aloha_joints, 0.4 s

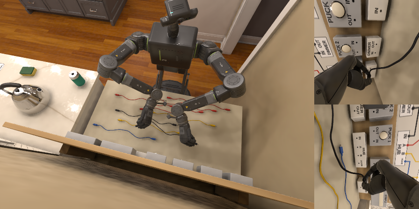R joints 116 16 -119 109 39 -89 66, 560 -97 112, 41 -63 -66, 90 40 17, 2, tips 14 35 124, 16 59 125, 7 44 69, -10 41 60, -22 40 55. L joints 116 28 -123 102 42 -88 58, 594 241 112, 17 76 -62, -98 15 -9, 2, tips 14 -33 125, 16 -57 126, 6 -44 68, -10 -41 61, -22 -40 55. Torso joints 218. Base. Camera 786 109 1013, -39 -13 -91, -23 97 -4
[2.029, 0.485, -2.142, 1.781, 0.734, -1.540, 1.008, 0.02, 0.014, -0.033, 0.125, 0.016, -0.057, 0.126, 0.006, -0.044, 0.068, -0.010, -0.041, 0.061, -0.022, -0.040, 0.055, 2.020, 0.277, -2.068, 1.906, 0.685, -1.557, 1.148, 0.02, 0.014, 0.035, 0.124, 0.016, 0.059, 0.125, 0.007, 0.044, 0.069, -0.010, 0.041, 0.060, -0.022, 0.040, 0.055, 0.218, 0.000, 0.000, 0.000]

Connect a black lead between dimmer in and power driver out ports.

[2.033, 0.487, -2.140, 1.784, 0.734, -1.540, 1.006, 0.00, 0.014, -0.039, 0.123, 0.017, -0.052, 0.125, 0.006, -0.044, 0.069, -0.010, -0.041, 0.061, -0.021, -0.040, 0.055, 2.022, 0.283, -2.068, 1.913, 0.678, -1.548, 1.146, 0.00, 0.014, 0.037, 0.123, 0.016, 0.056, 0.124, 0.006, 0.043, 0.069, -0.010, 0.041, 0.060, -0.021, 0.040, 0.055, 0.218, 0.000, 0.000, 0.000]
